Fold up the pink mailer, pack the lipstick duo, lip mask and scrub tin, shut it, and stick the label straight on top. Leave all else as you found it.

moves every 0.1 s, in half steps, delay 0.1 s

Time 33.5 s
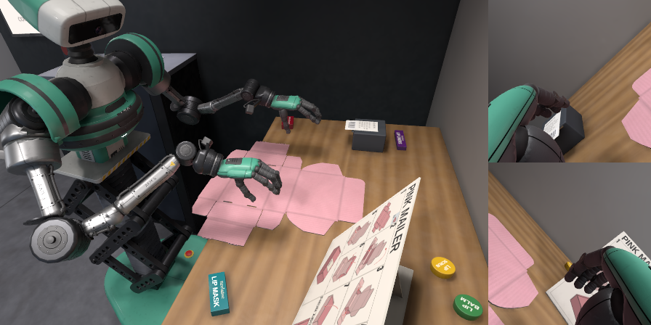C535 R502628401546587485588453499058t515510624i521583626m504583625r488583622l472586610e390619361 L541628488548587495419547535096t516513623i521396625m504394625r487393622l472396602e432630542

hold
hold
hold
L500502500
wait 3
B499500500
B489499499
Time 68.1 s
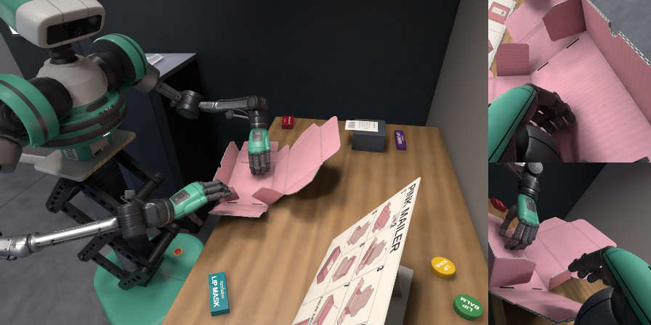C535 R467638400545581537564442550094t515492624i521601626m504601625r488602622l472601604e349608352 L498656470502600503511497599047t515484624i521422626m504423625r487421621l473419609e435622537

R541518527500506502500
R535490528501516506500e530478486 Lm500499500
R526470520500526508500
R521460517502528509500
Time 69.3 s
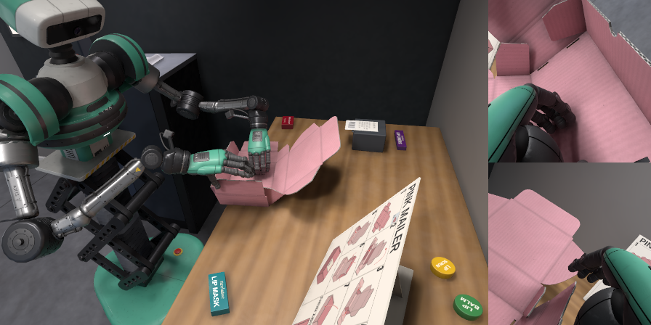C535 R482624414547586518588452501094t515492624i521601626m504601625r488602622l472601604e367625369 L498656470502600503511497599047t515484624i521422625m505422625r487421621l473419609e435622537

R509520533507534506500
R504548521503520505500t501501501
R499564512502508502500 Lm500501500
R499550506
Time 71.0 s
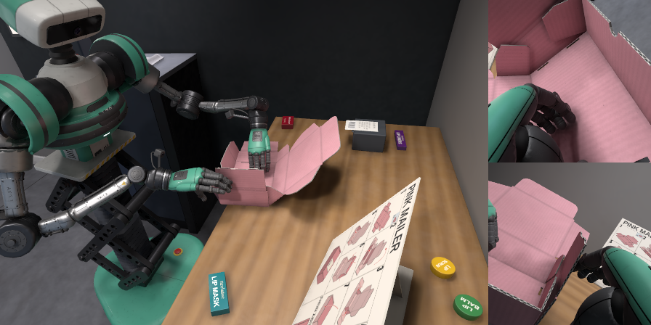C535 R465644424561579510579441483094t515492624i521601625m504601625r488602622l472601604e342636386 L498657470502600503511497599047t515484624i521422625m504423625r487421621l473419609e435622537

R499506524498546500500e497526620
R508498522500546502500e523518595 Li502501501
R514490519500540502500e542512562
R529480508502526502500e558508524
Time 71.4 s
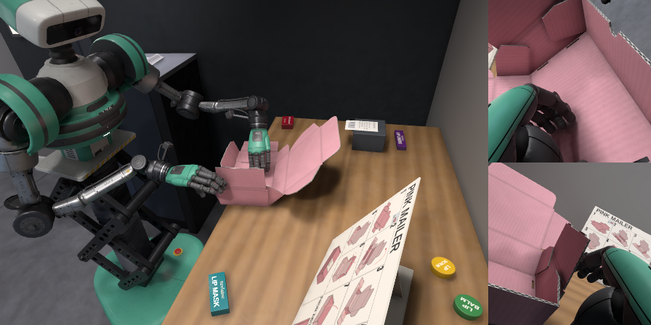C535 R463645427563578494571440464094t515492624i520601625m504601625r488602622l472601604e339641408 L498657470502600503511497599047t515484624i521422625m504423625r487421621l473419609e435622537

R543476499503510505500i501500500e569506492
R551480492504500509500e573502472 Li502502501
R551486492504496511500e569498465
R542492496502492509500e554494464 Lm500499500
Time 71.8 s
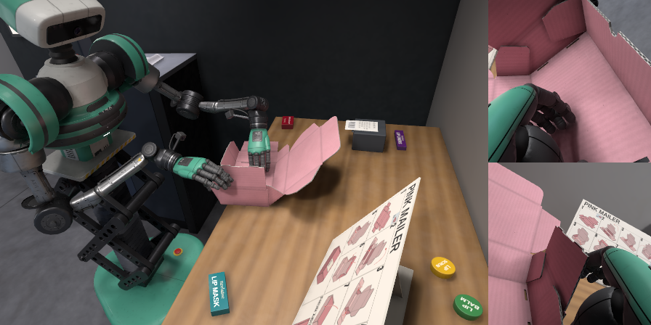C535 R469641428560579487566442453093t515492624i521600626m504601625r488602622l472601604e352642408 L498657470502600503511497599047t515484624i521422625m504423625r487421621l473419609e435622537

R533498501501488506500e538492465
R525500509494476507500i500501500e525490460
R521500519488466510500t502503501e520488453
R517504524485462515500e528486455
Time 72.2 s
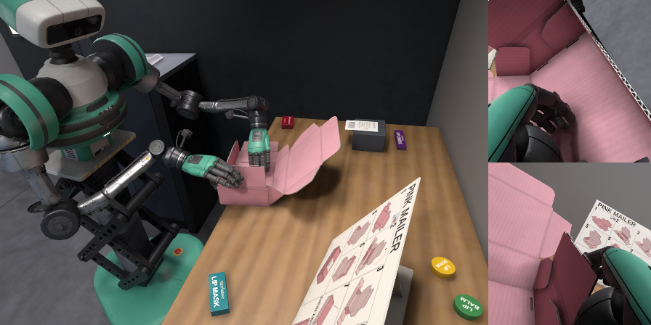C535 R476639428556583492574446460096t513491624i521601625m504601625r488602622l472601604e361640401 L498657470502600503511497599047t515484624i521422625m504422625r487421621l473419609e435622537

R519508525487464522500t503504501
R522514523500476529500
R523520517513490533500t503504501
R521522506518498539500t503505501i503499500e554488507
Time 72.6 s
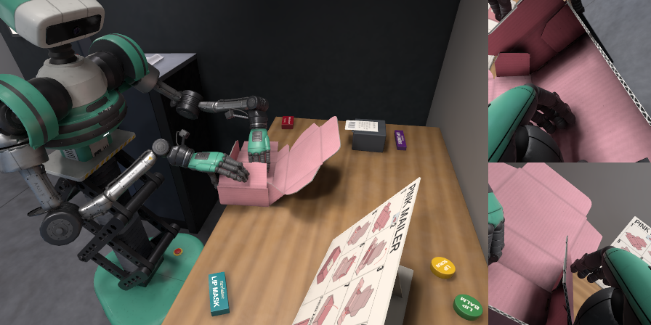C535 R478640432547588497586453482096t514490624i519602625m504601625r488602622l472601604e368637394 L498657470502600503511497599047t515484624i521423625m504422625r487421621l473419609e435622537

R519524496514500540500e560478486
R515520495508500528500t502506501i502498500e544480483 Li503501501
Rt502506502i500499500e520490492
Ri500499500
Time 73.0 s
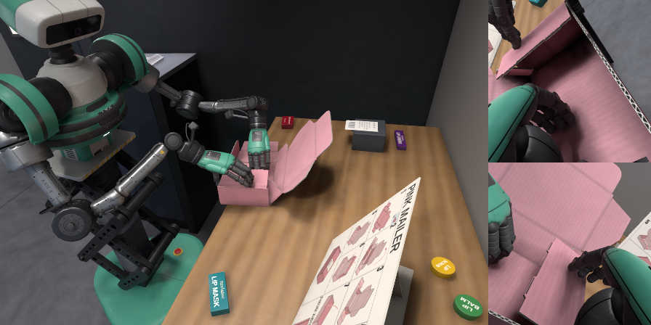C535 R480642433525596507595477480095t516491624i522601625m504601624r488602622l472601604e378634393 L498657470502600503511497599047t515484624i520422625m504422625r487421621l473419609e435622537

Rt501506502m499500502 Li503502501
Rt500506501i499499500 L494538509t500502500i504499501m500498500r500498500l500498500
R507518497m499499502 L494522509t500508500i504493501m500492500r500493500l500495501
R507518497i499499501 L494498509512500502500i504492501m500493500
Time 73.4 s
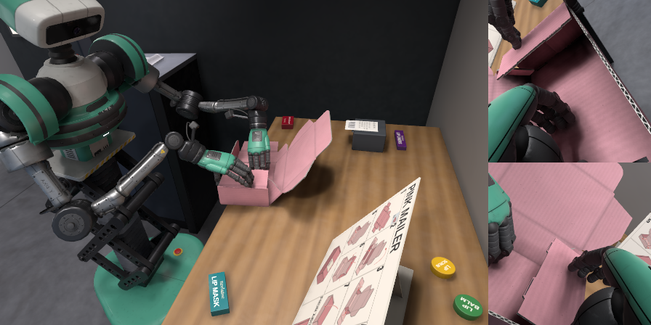C535 R480642433525597508595477480095t516492624i522601625m504602624r488602622l472601604e378634392 L498656470502600503511496599048t515485624i520422625m504422625r487421621l473419609e435622537

Rt500506502i499500501 L496462509506490499500i504492501
Rt500506502m499499502 L502426509497476495500i502494500l500498499
L506400509491464494500i498500499
Rt499503501i499500500m500498502r500499500l500502499 L511398508487458493500i497502499
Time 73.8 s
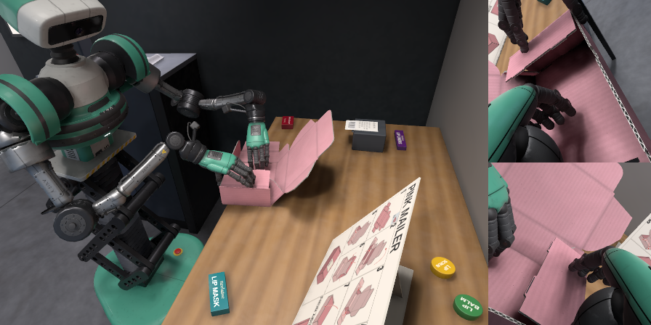C535 R481642433525597507595477480094t516494625i521602625m504603625r488602622l472601604e378634392 L497651472502600506506494600063t514492624i524413626m504415625r487414621l473414610e434621541

Rt499506502i499497501m500496501r500496500l500498501 L533406497483454492500l500499500
Rt500514502i500493502m500494500l500496502 L559418484483452492500
Rt500523503i500488503m500491501 L575424473483452492500i499500500
Rt500523502 L580428468484452490500
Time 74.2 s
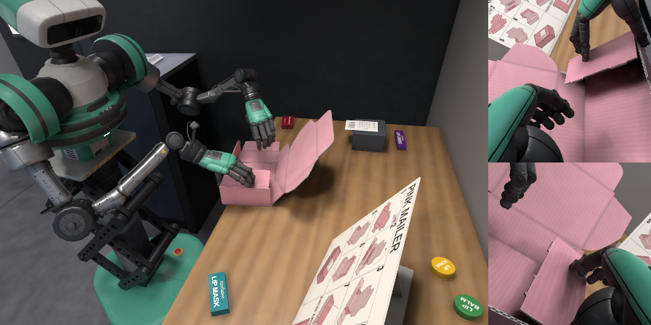C535 R481642433525597507595477480093t516495625i521602626m504604625r488599622l472600604e378634392 L501631473507600497475505597063t515492624i522414625m504415625r487414621l472412609e435620542

Rt500518502i500491502 L581430466484452490500
Rt500513501m500492501 L581432466482450490500
Rt500512501i500494501 L581430466482450490500
Rm500493501 L583430466484452490500
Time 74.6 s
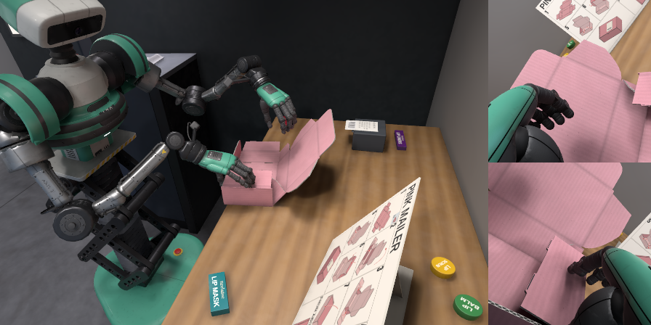C535 R481642433525597508595477480085t515501626i521598627m504604625r488598622l472598606e378634392 L519614465516598487441520579063t515492624i521414625m504415625r487414621l473412609e442616533

Rt500511501 L585436467484454490500
Rt500510501i500496501 L587446467486458489500
Rt500509501 L592470470491472492500
Ri500497501r500499500 L595500477497486495500
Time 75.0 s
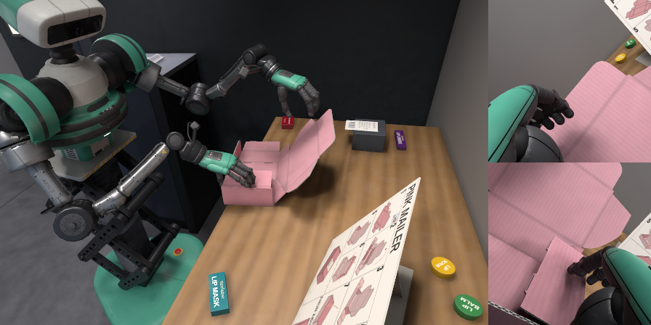C535 R481642433525597508595477480085t515500626i521597627m505604625r488598622l472598606e378634392 L536600459527595483421532553063t515492624i521414625m504415625r487414621l473412609e449610522

Rt500508501m499494501 L575542485
L542570493
Rt500507501i499497501 L502562500500502498500
L470534508502506500500
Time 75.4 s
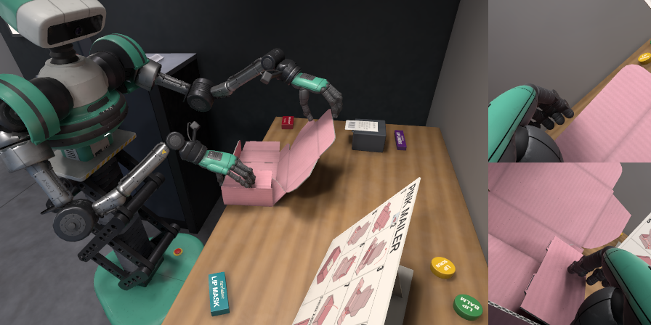C535 R481642433525597508595477480086t515500626i521598627m504604625r488597622l472598606e378634392 L550605455529594483419534547063t515492624i521414625m504415625r487414621l473412609e452604515

L449506512502508502500
L440492514503512505500
L442478514505516507500i500502500
L445470517505520507500
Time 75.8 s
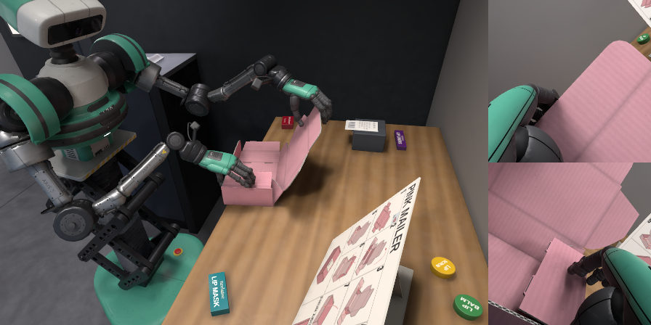C535 R481643433525597507595477480086t515500626i521597627m504604625r488597622l472598606e378634392 L543608457528594482420533551063t515492624i521413625m504415625r487414621l473412609e448611520

Rm500494501 L447470518505522507500
L445470517505522507500
R500514498501502506500 L441472516503522505500
L439478516503520505500e490510518
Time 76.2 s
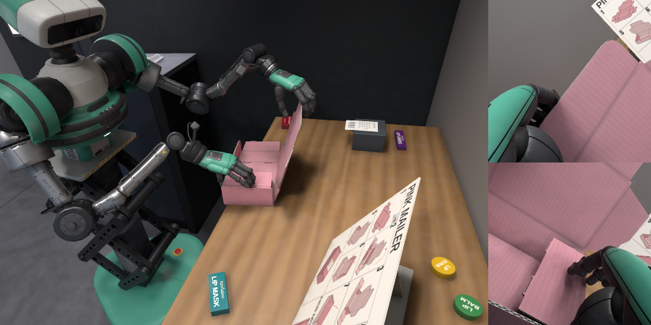C535 R481643433524597507595478480085t515500626i521597627m504604625r488597622l472598606e378634392 L529601461521596482428528564062t515492624i521415625m504415625r487414621l473412609e448611526

Rt500506501 L437482515501516504500
R500514498501500506500 L438486514500512502500i500499500
R500506500496494518500 L436490513
R502500502492488529500t500507501e551472492 L436494511502504502500
